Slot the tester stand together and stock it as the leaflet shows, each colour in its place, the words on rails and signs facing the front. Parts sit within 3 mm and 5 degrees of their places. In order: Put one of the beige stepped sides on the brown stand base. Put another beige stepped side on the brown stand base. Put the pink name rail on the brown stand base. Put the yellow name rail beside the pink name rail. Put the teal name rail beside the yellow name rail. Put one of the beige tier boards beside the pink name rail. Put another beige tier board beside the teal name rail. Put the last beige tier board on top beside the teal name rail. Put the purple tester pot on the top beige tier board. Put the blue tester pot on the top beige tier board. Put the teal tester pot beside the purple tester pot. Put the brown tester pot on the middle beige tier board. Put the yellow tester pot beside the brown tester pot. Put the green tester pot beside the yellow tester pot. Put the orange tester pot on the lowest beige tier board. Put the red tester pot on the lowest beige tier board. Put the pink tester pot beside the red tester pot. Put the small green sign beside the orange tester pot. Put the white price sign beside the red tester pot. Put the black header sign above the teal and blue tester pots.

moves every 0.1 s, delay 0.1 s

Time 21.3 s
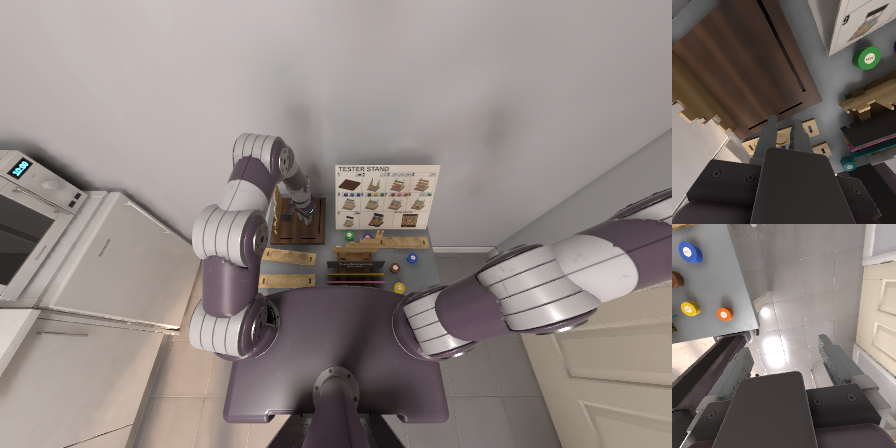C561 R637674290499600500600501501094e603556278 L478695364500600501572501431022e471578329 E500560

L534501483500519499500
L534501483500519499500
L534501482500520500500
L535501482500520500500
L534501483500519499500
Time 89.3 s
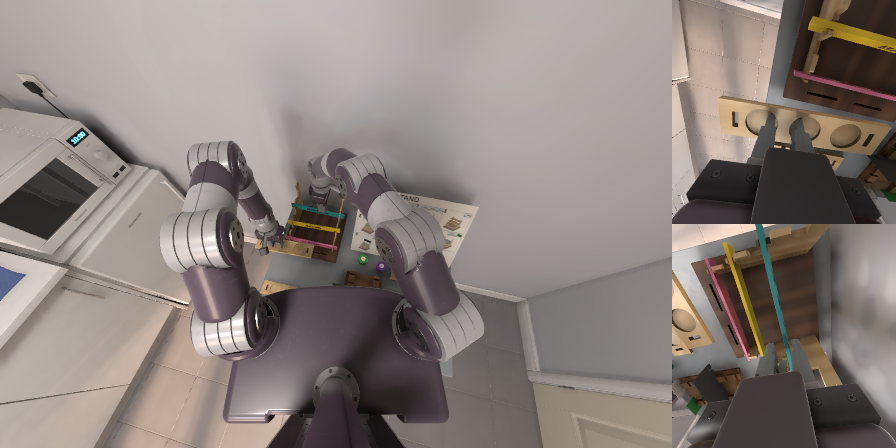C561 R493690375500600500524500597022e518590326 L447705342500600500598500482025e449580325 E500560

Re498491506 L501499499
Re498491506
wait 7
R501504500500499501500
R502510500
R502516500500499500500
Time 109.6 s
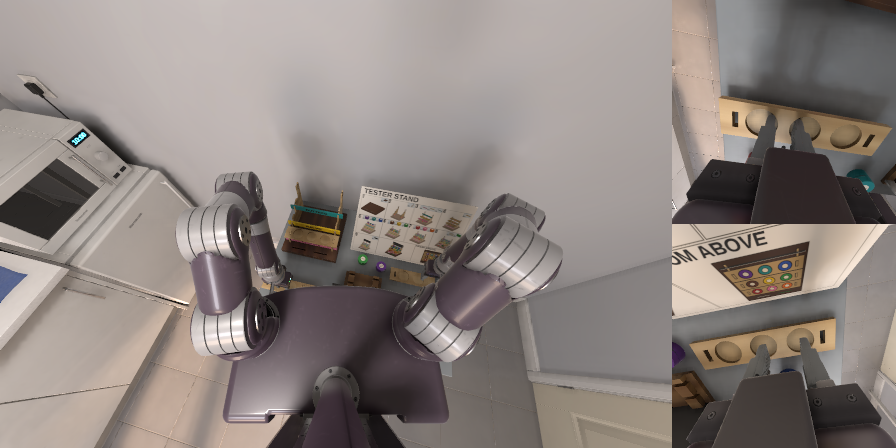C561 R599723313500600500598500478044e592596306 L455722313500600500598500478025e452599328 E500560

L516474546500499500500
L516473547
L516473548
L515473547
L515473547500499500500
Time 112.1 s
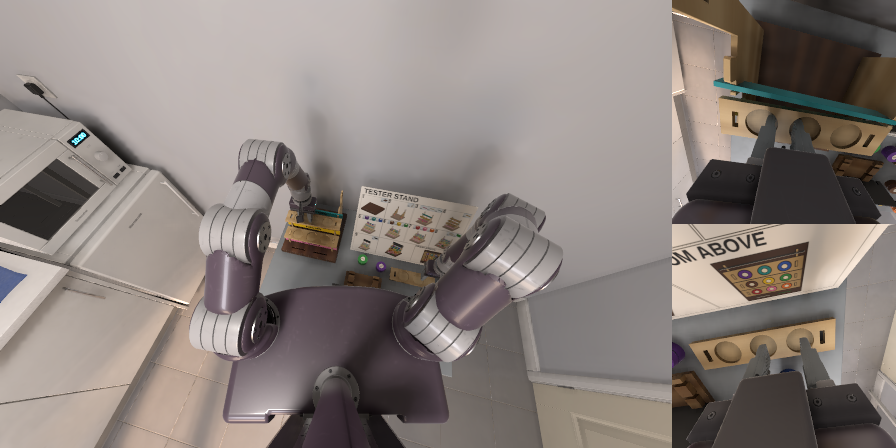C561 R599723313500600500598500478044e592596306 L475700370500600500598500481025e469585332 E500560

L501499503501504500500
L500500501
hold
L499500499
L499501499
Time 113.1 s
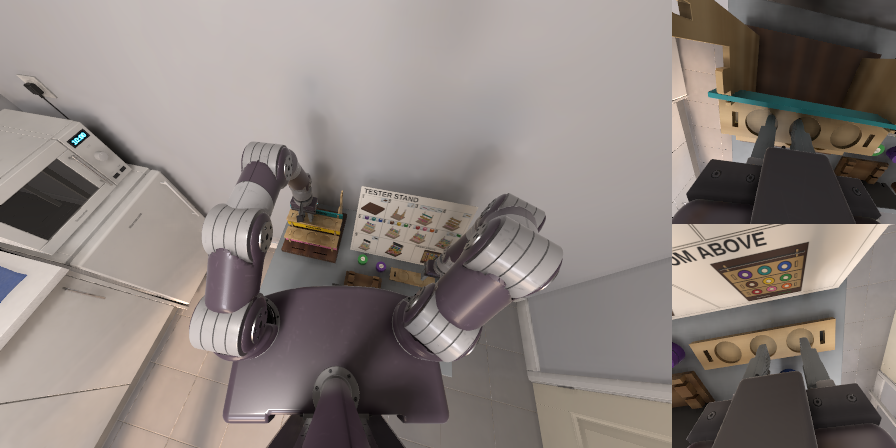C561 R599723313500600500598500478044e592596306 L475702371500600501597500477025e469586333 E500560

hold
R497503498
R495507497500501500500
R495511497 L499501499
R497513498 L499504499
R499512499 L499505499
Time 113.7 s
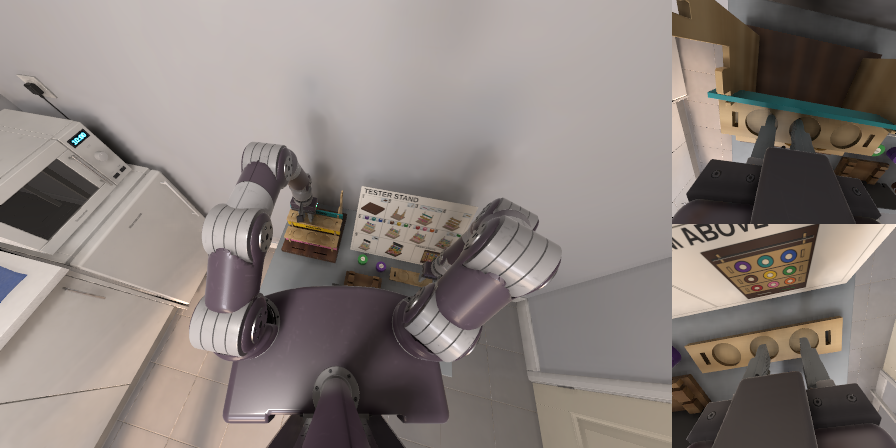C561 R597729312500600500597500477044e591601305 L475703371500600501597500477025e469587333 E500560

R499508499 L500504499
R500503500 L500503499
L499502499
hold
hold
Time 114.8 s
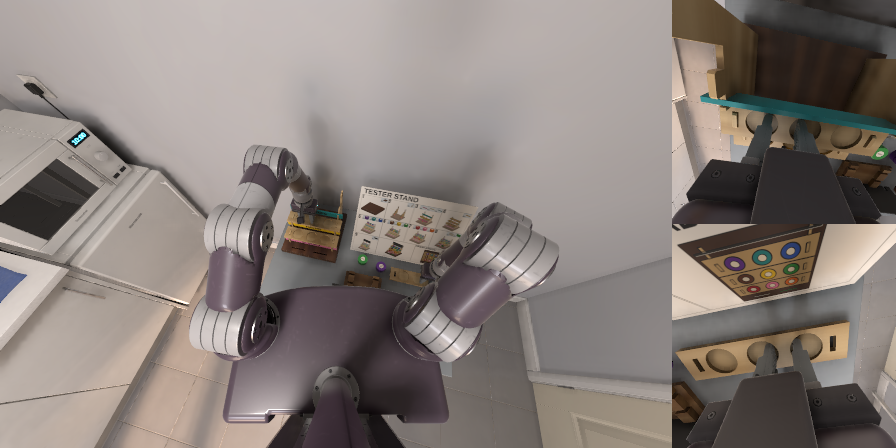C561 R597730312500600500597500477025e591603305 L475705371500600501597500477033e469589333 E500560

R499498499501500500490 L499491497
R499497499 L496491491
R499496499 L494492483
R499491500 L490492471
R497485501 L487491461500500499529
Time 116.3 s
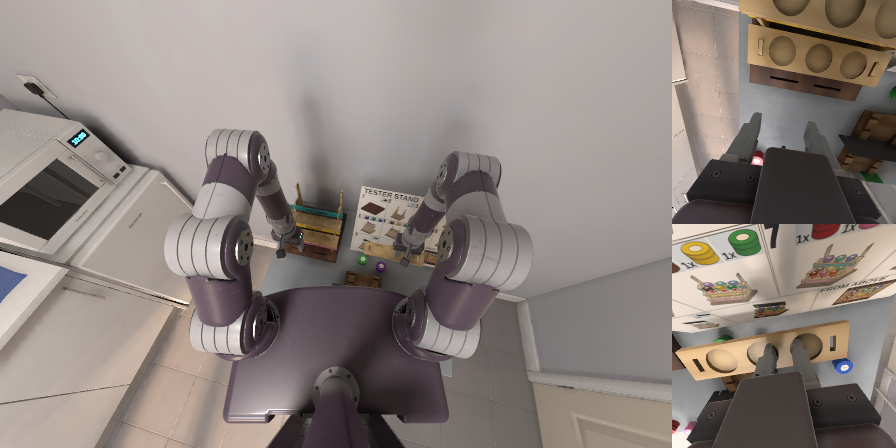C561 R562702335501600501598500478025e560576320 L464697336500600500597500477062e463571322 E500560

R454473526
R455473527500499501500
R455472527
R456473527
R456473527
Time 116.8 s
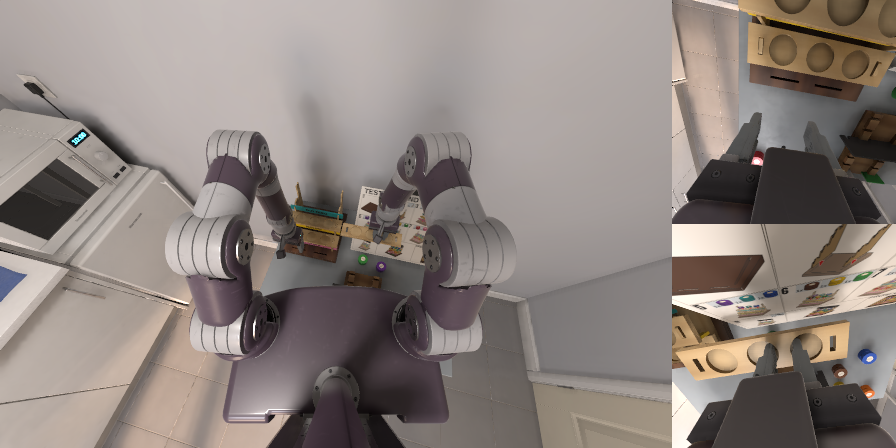C561 R540688349501600501598499479025e544567319 L464697336500600500597500477062e463571322 E500560

R456473528
R456472528
R456472527
R456473527500499501500
R458474526
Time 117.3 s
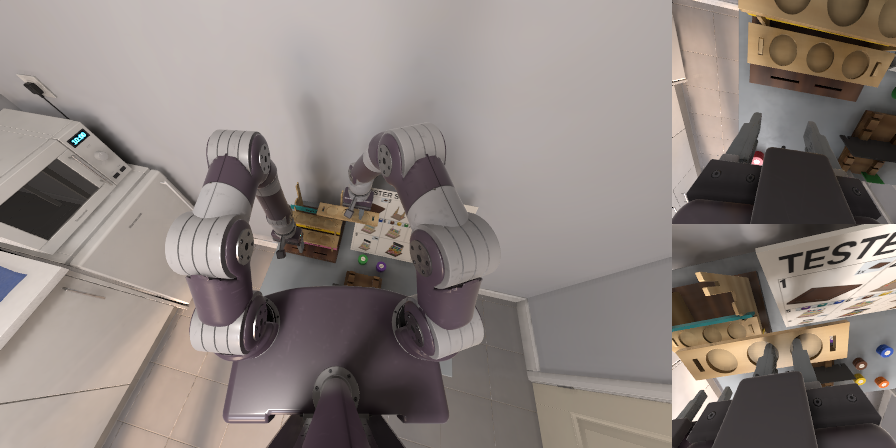C561 R517674363501600500598500479025e532566318 L464697336500600500597500477062e463571322 E500560

R462480524
R466488521
R473501517500499500500
R479513513501498500500
R482527512
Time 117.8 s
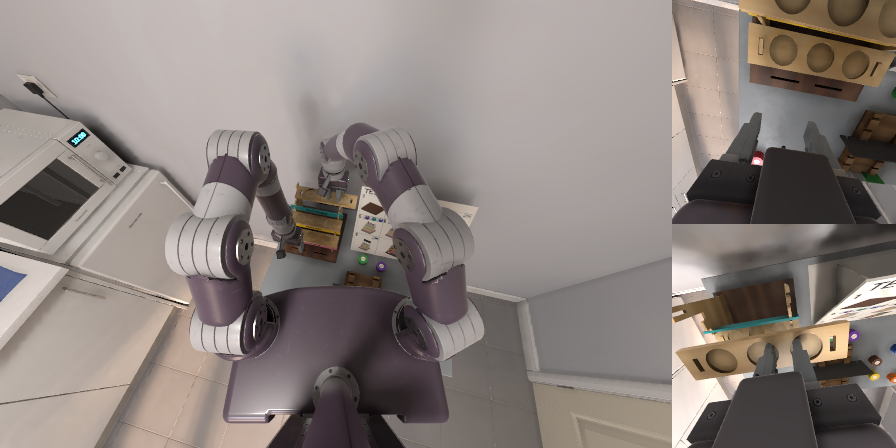C561 R501670373501600500598499481025e524574322 L464697336500600500597500477062e463571322 E500560

R482536511501499501500
R484538509
R489533507
R494523504501501501500
R498514500
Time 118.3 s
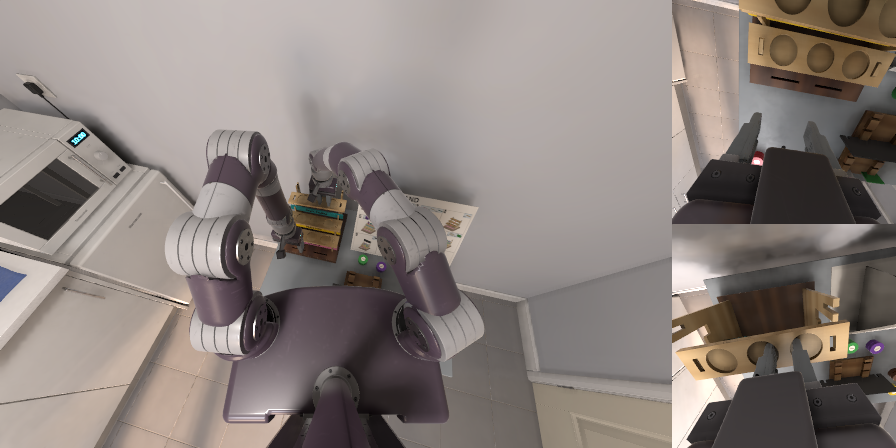C561 R493688378500600500598500481025e519590327 L465697336500600500597500477062e463571322 E500560

R501506499500501500500
hold
R501500499
hold
hold
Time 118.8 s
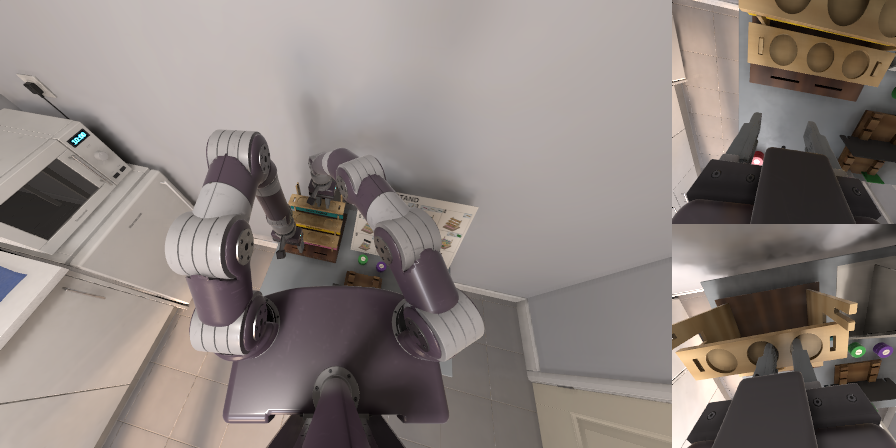C561 R493690379500600500598500480025e518592328 L464697336500600500597500477062e463571322 E500560

Re500495503
L501499499
L502499499
hold
hold
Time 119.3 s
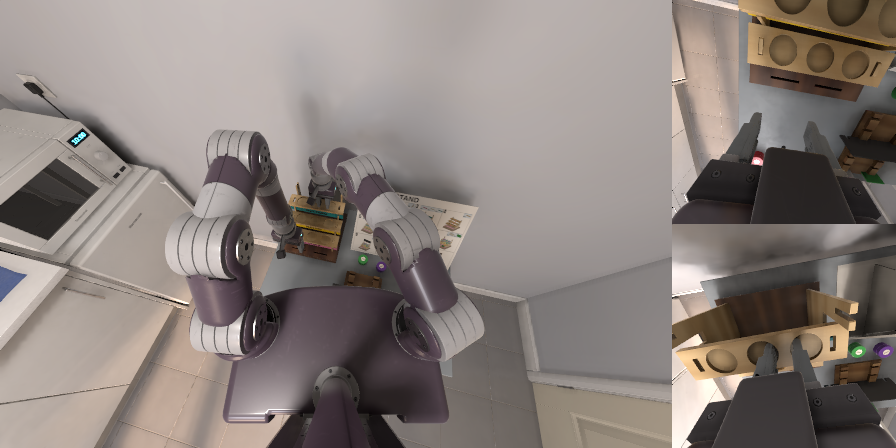C561 R493690379500600500598500480025e518592328 L465697336500600500597500477062e463571322 E500560

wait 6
R501499501
R502500503
R502501504501501501500
R502501504501502501500
R501500502500502500500
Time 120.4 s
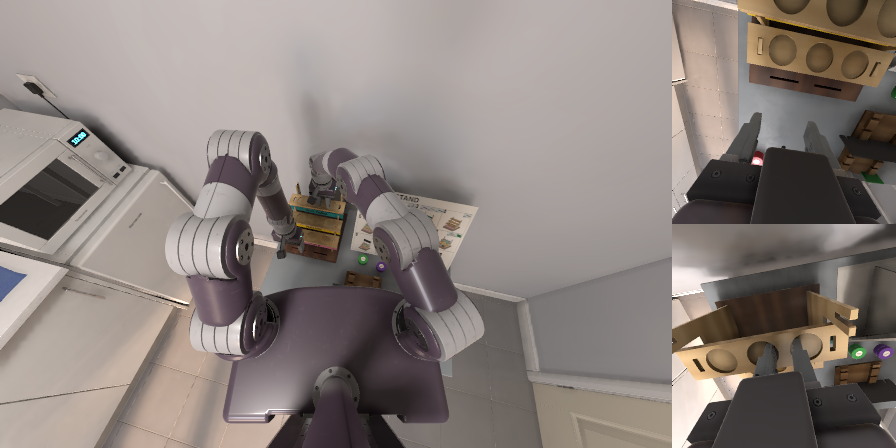C561 R493691380500600501598500479025e519593329 L465697336500600500597500477062e463571322 E500560

hold
R500500499
R501501499
R501502499
R501503499
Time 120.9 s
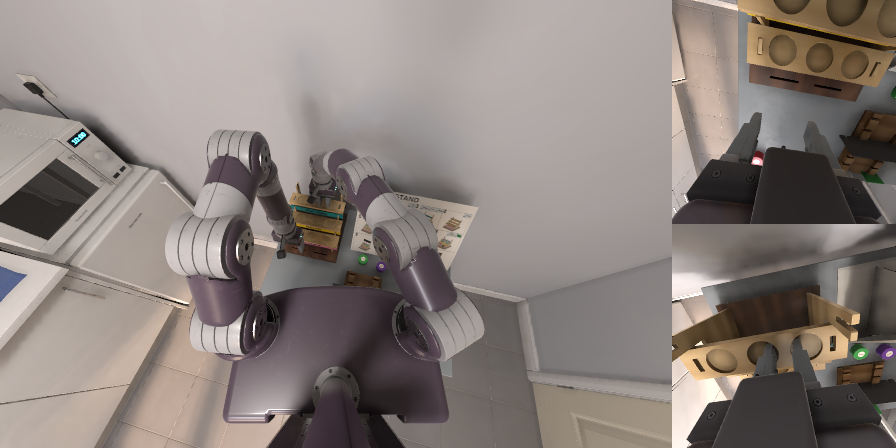C561 R493692381500600500598500478025e519595329 L465697336500600500597500477062e463571322 E500560

hold
hold
hold
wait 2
R502499498
hold
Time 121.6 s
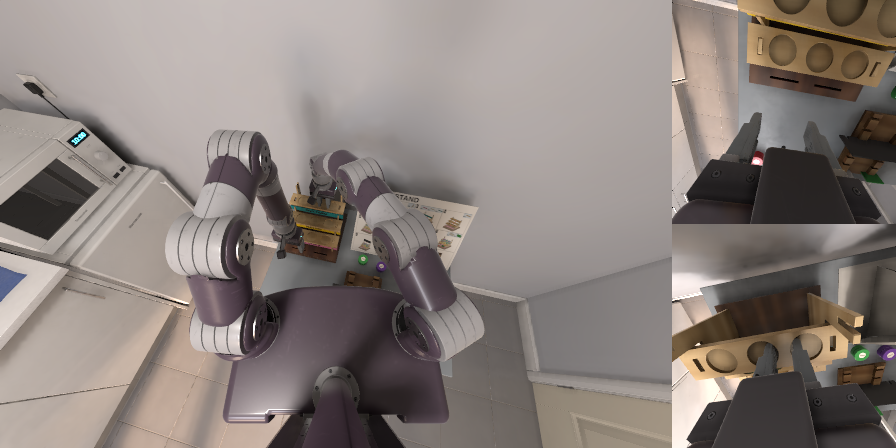C561 R494693381500600500598500478025e519595329 L465697336500600500597500477062e463571322 E500560

hold
hold
R501501499
R501504499
R501505499
R500505499
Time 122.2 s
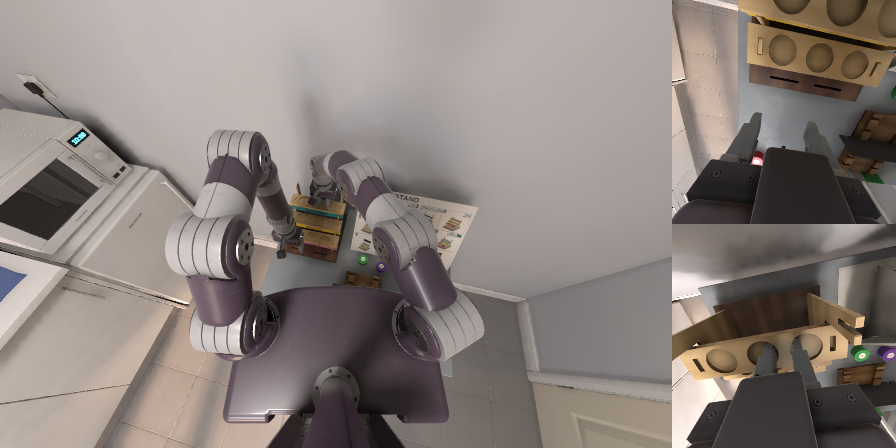C561 R494694381500600500598500478025e519596330 L465697336500600500597500477062e463571322 E500560

R500503499
R501502499500500500510
R501500499500500500508
R501498499
R501493499
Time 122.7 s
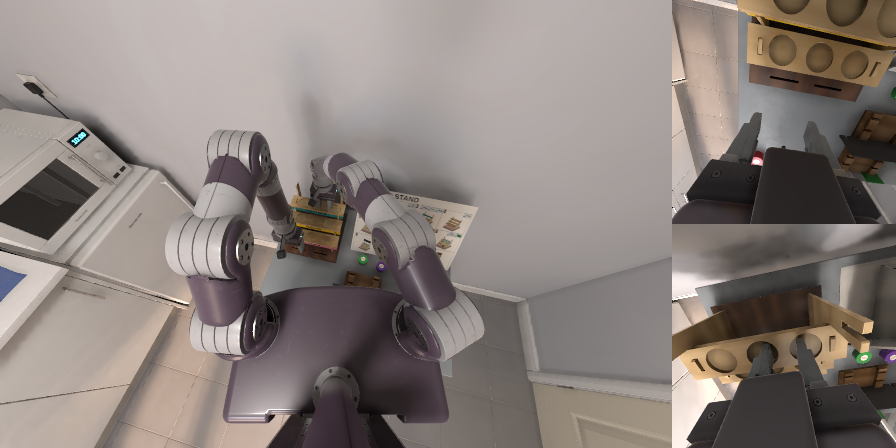C561 R494695381500600500598500478033e519597330 L465697336500600500597500477062e463571322 E500560

R502488497
R508486492
R516486485500500500529
R527490476
R536495469
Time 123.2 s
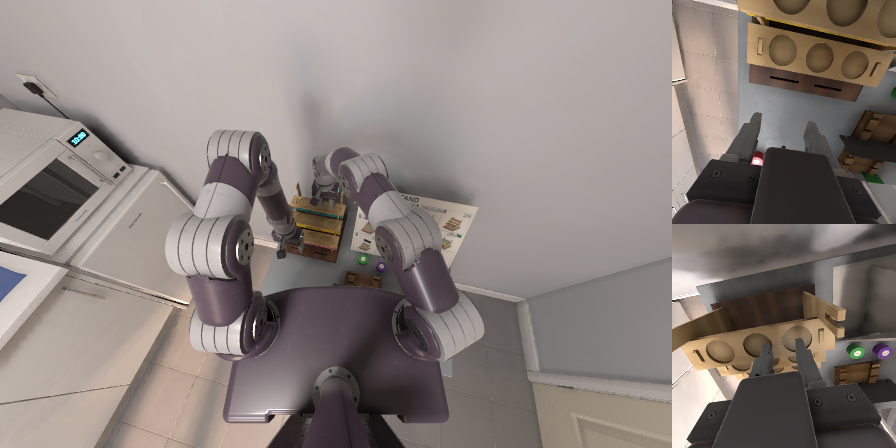C561 R498690377500600501598500478059e522586327 L465697336500600500597500477062e464571322 E500560

R540499465500500500500
R538501466
R532502470 L505500499
R526503476 L509501498
R522505481 L514503498
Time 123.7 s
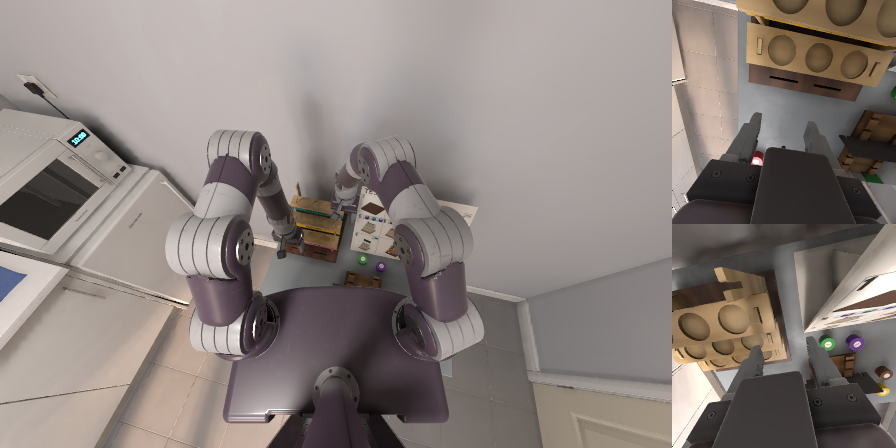C561 R517690360500600501598501478062e530575323 L467697336500600500597500477062e465571322 E500560

R521506482 L519504497
R527509476 L525505497
R534511469 L530505496
R539513465 L534506495
R541513464 L536507496
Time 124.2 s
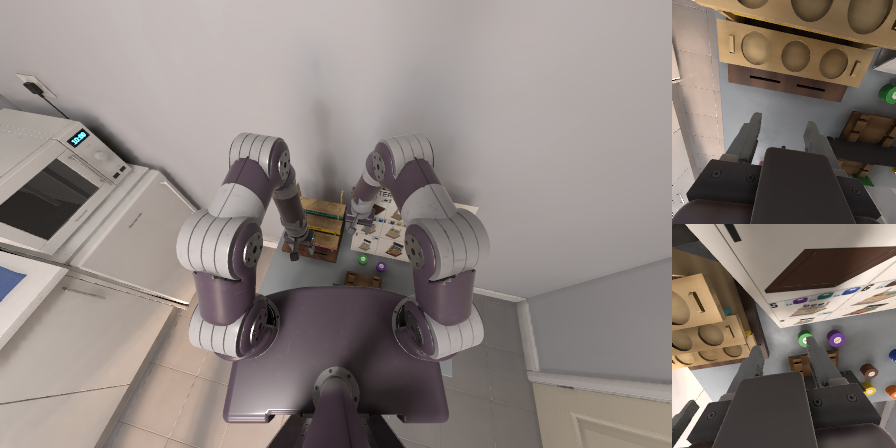C561 R532696347500600501598501478062e538573322 L480700334500600500597500477062e476574322 E500560

R542514463 L537508496
R541514464 L537507496
R540514464 L537507495
R541514463 L537507495
R541514463 L537508495
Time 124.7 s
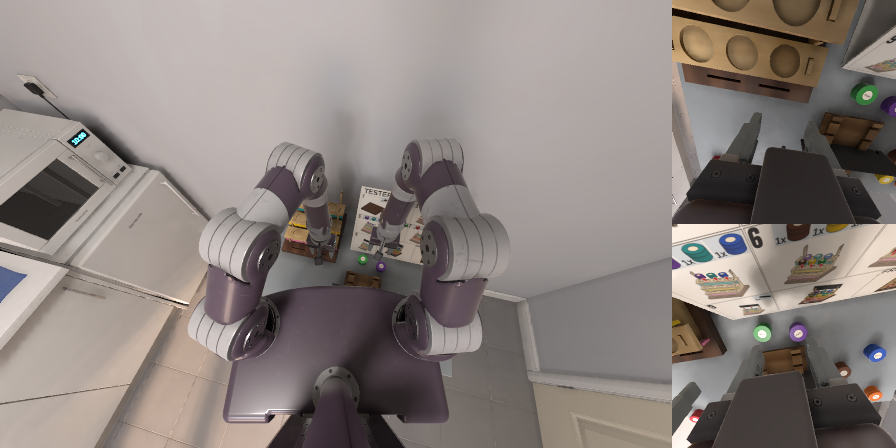C561 R554703328500600501598501478062e554576322 L499705332500600500597500477062e491579319 E500560

R541514464 L537508496
R541514464 L537508496
R541514463 L537507496
R541514464 L537507495
R541514464 L537508495
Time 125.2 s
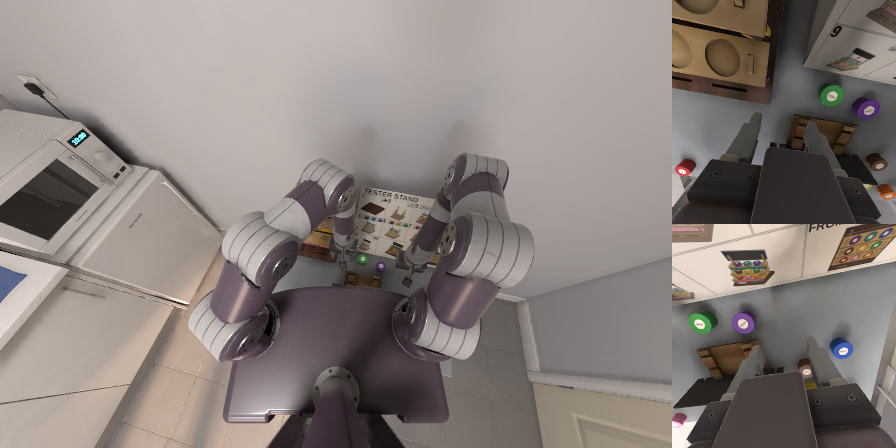C561 R575711310499600501598502478062e579584316 L518709330500600500597500477062e504586314 E500560

R540514465 L536508495
R537513466 L536507496
R531512471 L535507496
R524511478 L535508496
R515510487 L534508496
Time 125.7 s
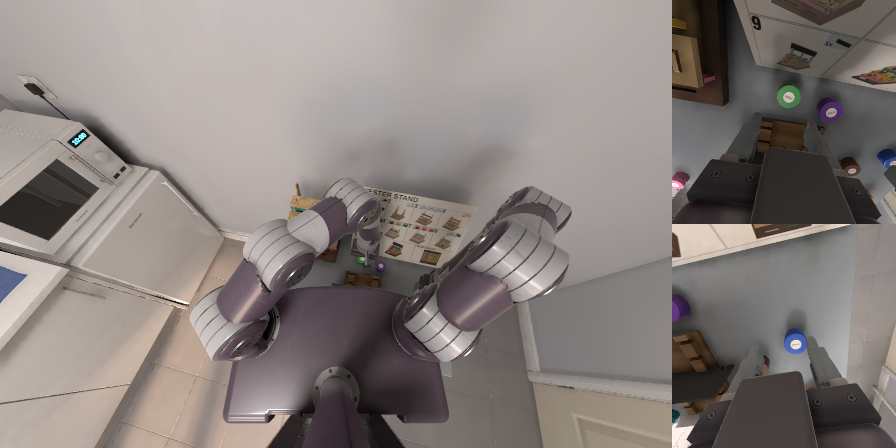C560 R591717296499600501598502478062e600591301 L535713329500600500597500477062e514594309 E500560

R507508494 L532507496
R502505499 L528506496
L522506497501500500500
R499500500500501499500 L516506498
R499499499 L512505498
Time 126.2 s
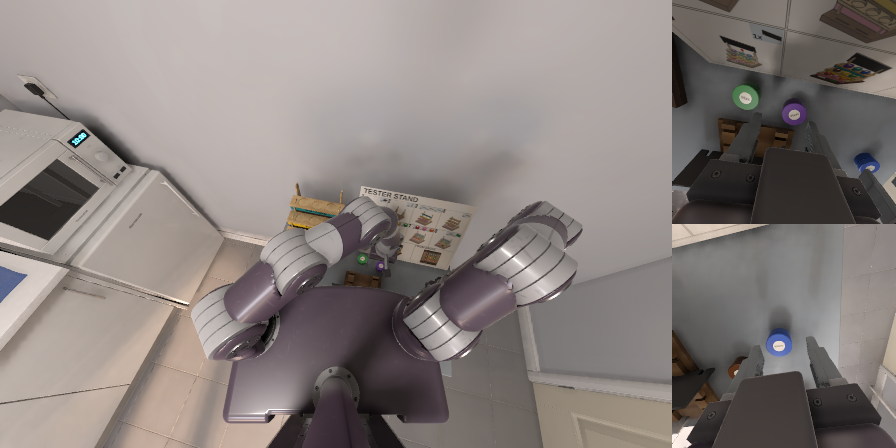C561 R594721294499600501598501478062e602594300 L551717327499600500597501477062e520602305 E500560

L507506498
L503505499
L501503499500500499500
hold
hold
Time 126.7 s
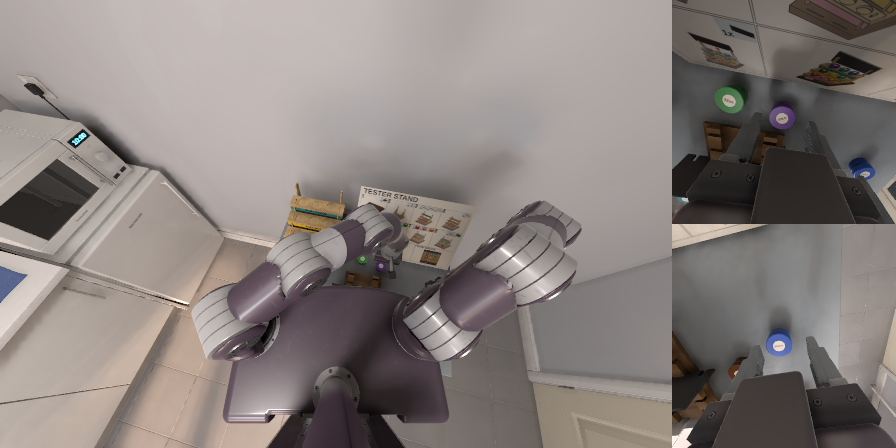C561 R594721294500600501597500477062e602594300 L554720327500600500597500477062e521605305 E500560

hold
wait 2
R498499500 L497499500
hold
Re517504511
hold
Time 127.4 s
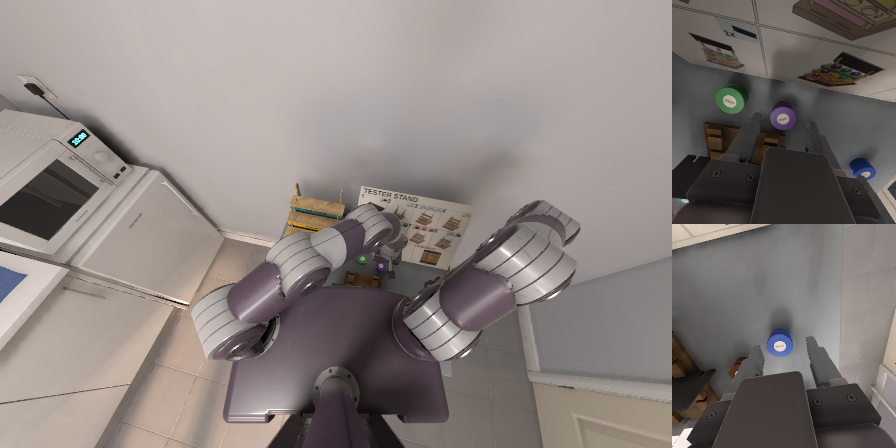C560 R594721294500600501597500477062e602594300 L553720327500600500597500477062e521605305 E500560

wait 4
L499503499
L499508500
L498513500
L498514500
L499512499
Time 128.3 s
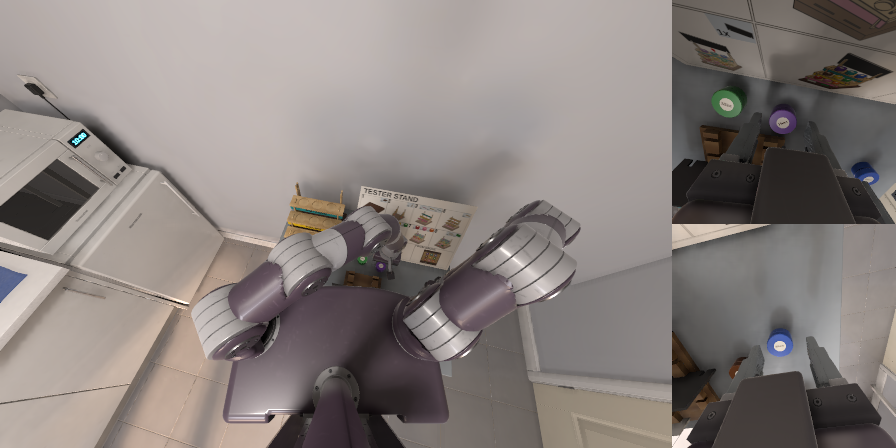C560 R594721294500600501597500477062e602594300 L553725327500600500597500477062e521610305 E500560

L499508499
hold
hold
hold
L499499499500500500474
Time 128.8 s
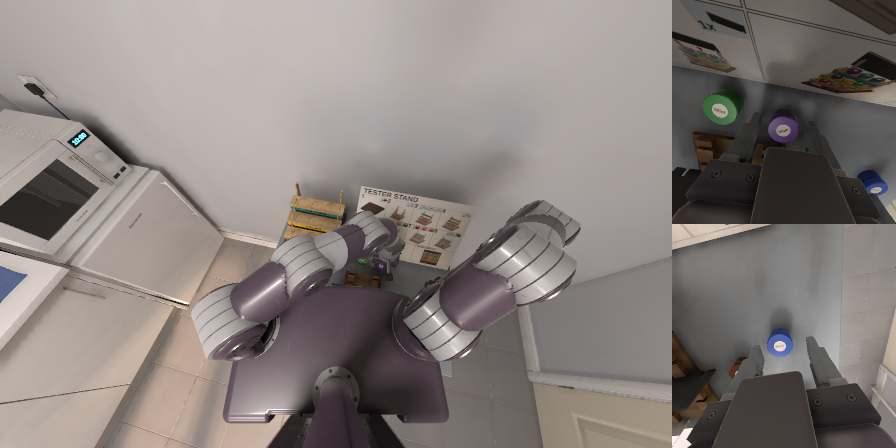C560 R594721294500600501597500477062e602594300 L553727327500600500597500477062e521612305 E500560

hold
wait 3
L499499499500500500494
L499496500
L498490500
L493483504
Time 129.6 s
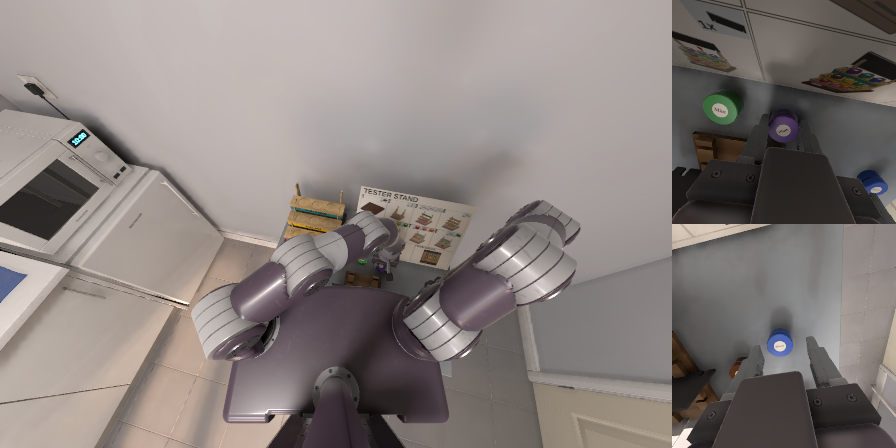C561 R594721294500600501597500477062e602594300 L553725327500600500597500477040e521610305 E500560

L485477509
L476473516
L468470522
L462469526
L459470528
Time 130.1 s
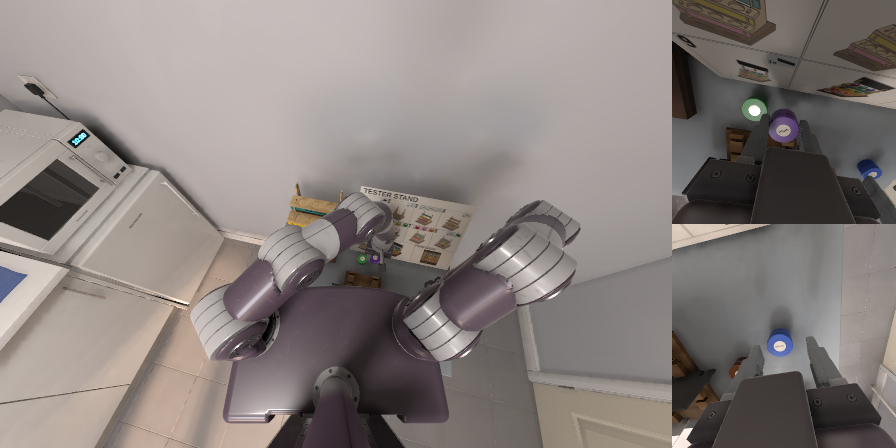C560 R594721294500600501597500477062e602594300 L542713335501600500597499477040e512595312 E500560

L458471529
L459471529
L459471529
L459471528
L458471528
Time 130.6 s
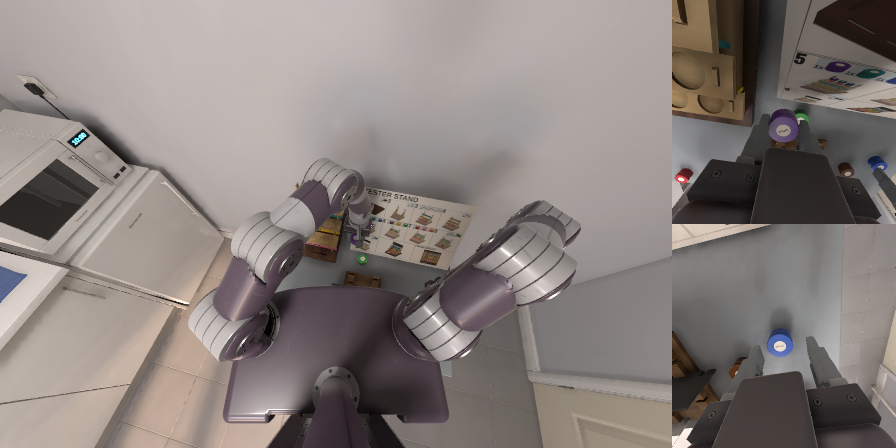C561 R594721294500600501597500477062e602594300 L521699350501600500597500477040e497582320 E500560

L458471529
L458474530
L457478531
L454485532500499500500
L453493533
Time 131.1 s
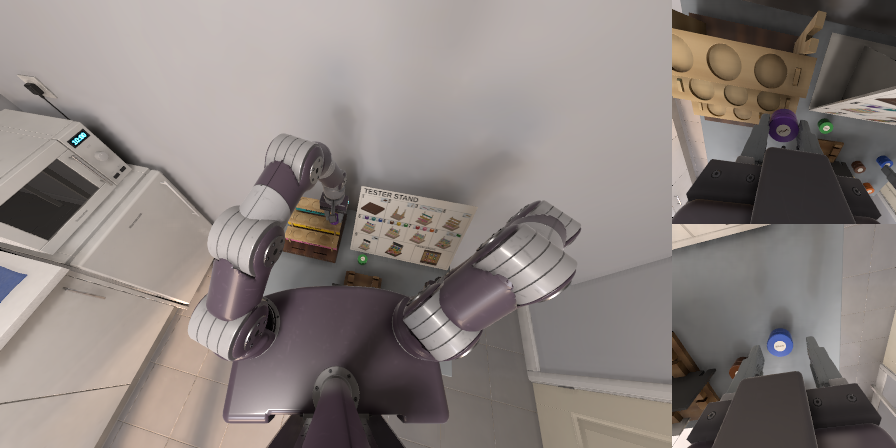C561 R594721294500600501597500477062e602594300 L497685368501600500597499478040e481575326 E500560

L453499533
L454502532
L459503529
L466504524
L474504517
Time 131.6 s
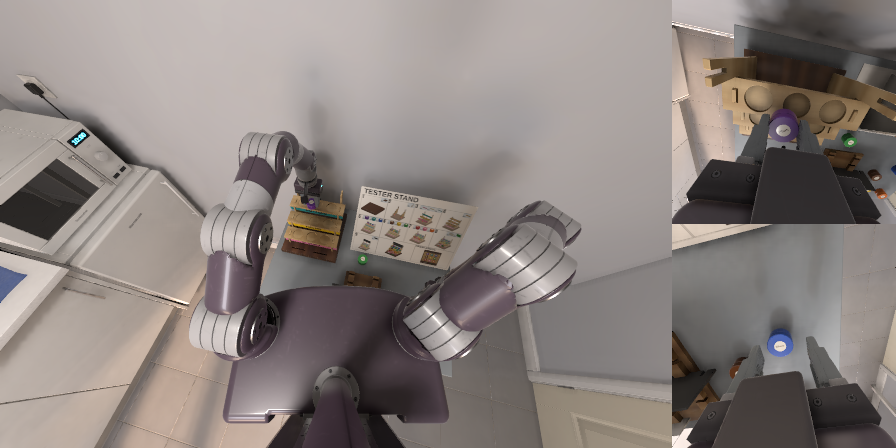C561 R594721293500600501597500477062e603594299 L476686383501600500598499478040e468582332 E500560

L483503511
L490502505
L496500502
hold
hold
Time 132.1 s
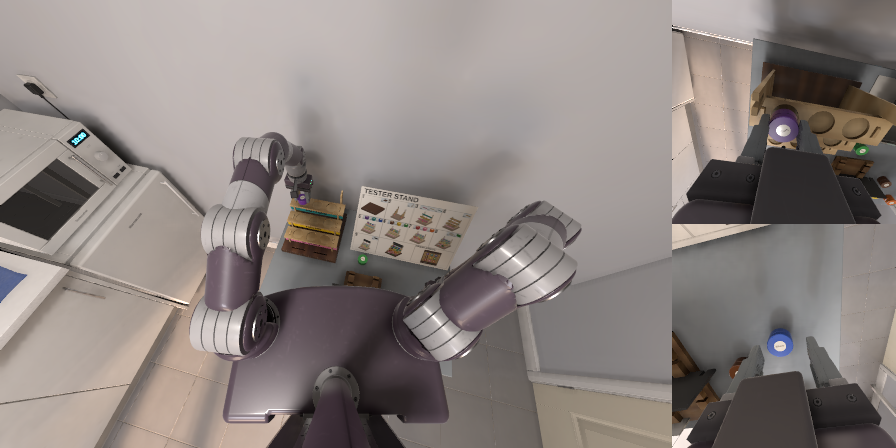C561 R594721293500600501597500477062e603594299 L471687386500600500598500478040e465585334 E500560

hold
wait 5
L499501499
L500503499
L500504499
L500503499
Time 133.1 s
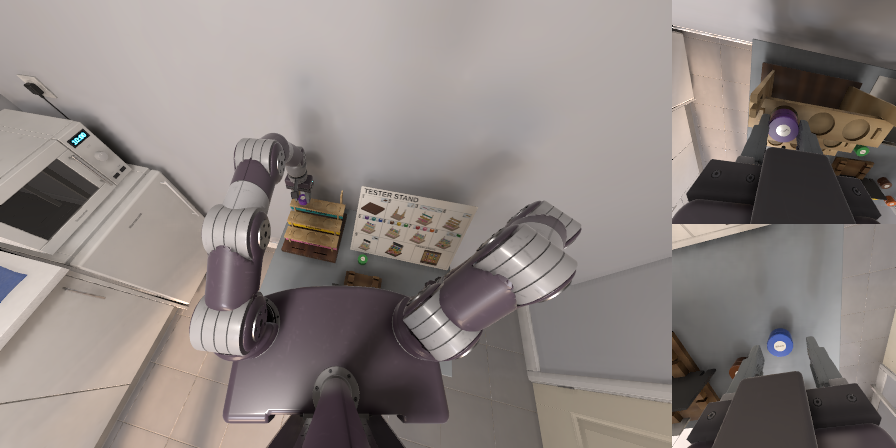C561 R594721293500600501597500477062e603594299 L472689386500600500598500478040e465586334 E500560

L499503499
L499503499
L499503499
L499503499
hold
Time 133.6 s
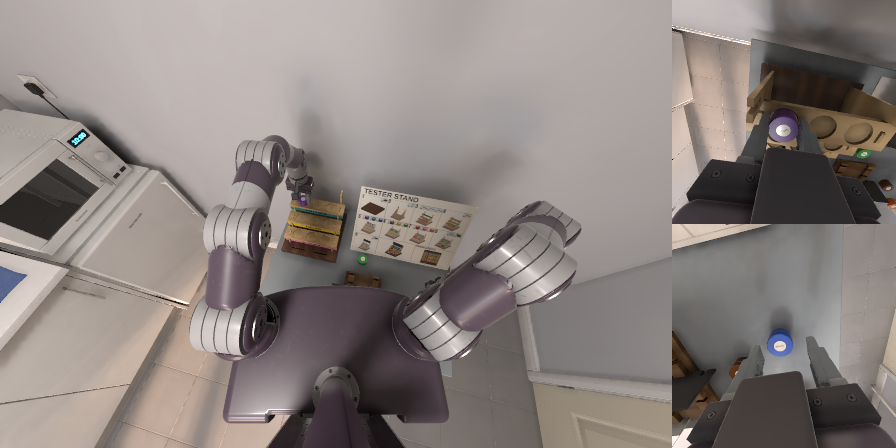C561 R594721293500600501597500477062e603594300 L472691387500600500598500478040e465587335 E500560

hold
hold
R496503498
R494508498
R494513498 L499500499
R496515498
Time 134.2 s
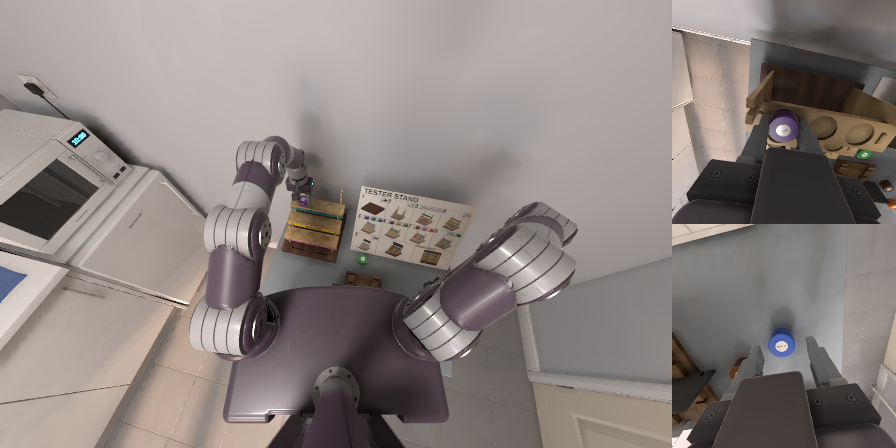C561 R593724293500600501597500477062e603598301 L472691387500600500598500478040e465588335 E500560

R498512499
R499507500
R499503499
hold
hold
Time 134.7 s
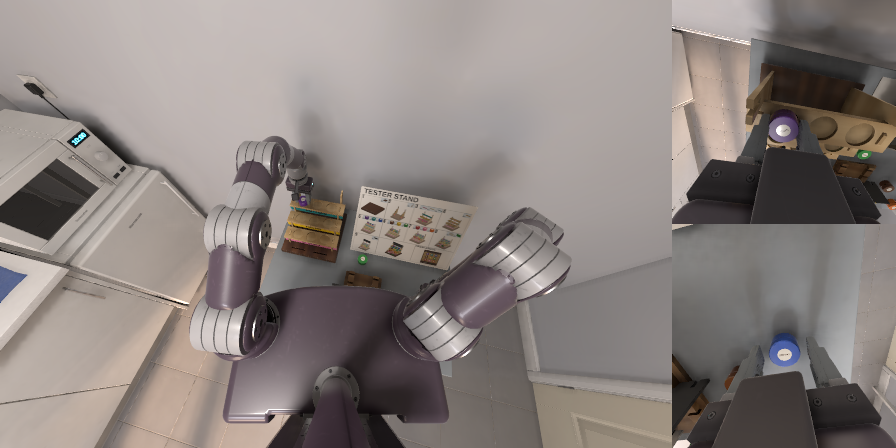C561 R592728293500600501597500477062e603602301 L471691387500600500598500478040e465588335 E500560

R500499500500500500474 L499499499500500500510
L499499499500500500509
R499499499
hold
hold
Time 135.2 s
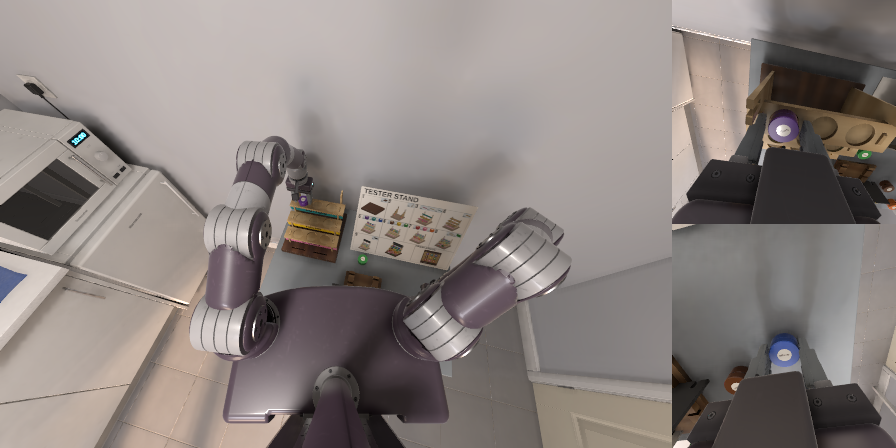C561 R592728293500600500597500477040e603602301 L471691387500600500598500478049e465588335 E500560

R500499499500500500493 L499493499
R499498500500500500504 L499487498
R498495501 L497484493
R494491503 L494484487
R486488511 L488485475
